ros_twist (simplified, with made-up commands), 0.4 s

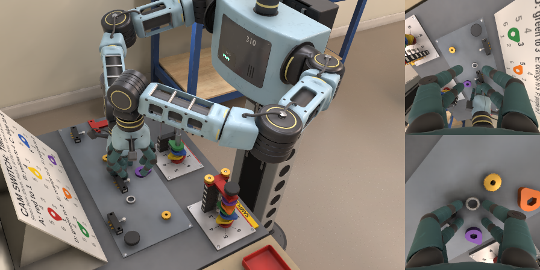R 475 -59 20, 0 0 -100, -71 -71 0, 33, tips 19 -25 131, 19 25 131, -19 24 131, -19 -25 131. L 524 98 186, -2 -1 -100, 88 -47 -2, 32, tips 18 24 131, 19 -24 131, -19 -23 131, -19 24 131. Camera 853 699 887, -50 -56 -65, -79 60 9

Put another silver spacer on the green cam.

right_twist: {linear: {x: 0.000, y: 0.000, z: 0.000}, angular: {x: 0.00, y: 0.00, z: 0.00}}
right_gripper: {position: 0.033}
right_thumb: {thumb_x: 0.000, thumb_y: 0.000, thumb_z: 0.000}
right_index: {index_x: 0.000, index_y: 0.000, index_z: 0.000}
right_middle: {middle_x: 0.000, middle_y: 0.000, middle_z: 0.000}
right_ring: {ring_x: 0.000, ring_y: 0.000, ring_z: 0.000}
left_twist: {linear: {x: 0.081, y: 0.010, z: -0.198}, angular: {x: 0.00, y: 0.00, z: 0.58}}
left_gripper: {position: 0.031}
left_thumb: {thumb_x: 0.000, thumb_y: 0.000, thumb_z: 0.000}
left_index: {index_x: 0.000, index_y: 0.000, index_z: 0.000}
left_middle: {middle_x: 0.000, middle_y: 0.000, middle_z: 0.000}
left_ring: {ring_x: 0.000, ring_y: 0.000, ring_z: 0.000}
